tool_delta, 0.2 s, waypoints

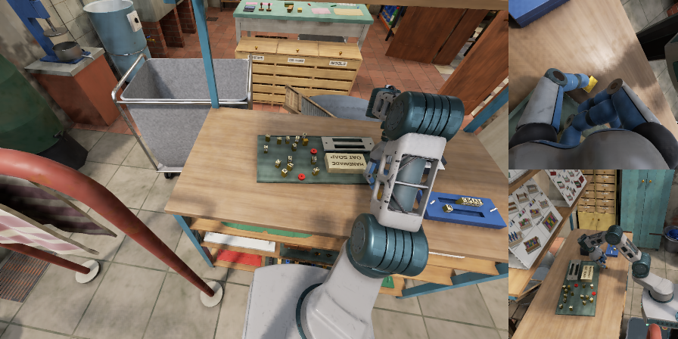R 441 605 396, 2 85 -52, -100 0 -4, 26, tips 0 -22 157, -18 0 123, 0 22 157, 22 0 94. Base. Camera 651, 0 79 61, 100 0 0

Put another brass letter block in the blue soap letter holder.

R497500504500500500499i493500488m500500500r501500504 B500500500
